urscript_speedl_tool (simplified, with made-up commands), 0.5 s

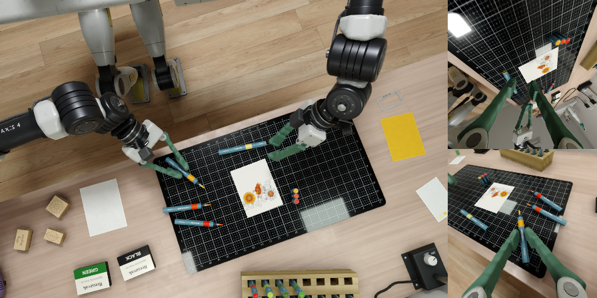R -123 848 64, 57 68 -45, -62 0 -79, 12. L 134 807 116, -46 84 -31, -13 -40 -91, 30. Camera 899, 0 99 14, 100 0 0

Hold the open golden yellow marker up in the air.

right: speedl(in_tool([0.045, -0.005, -0.040, 0.07, 0.00, -0.06]), a=5)
right: rq_move(255)
left: speedl(in_tool([0.055, 0.040, 0.003, -0.21, 0.40, 1.00]), a=5)
left: rq_move(194)
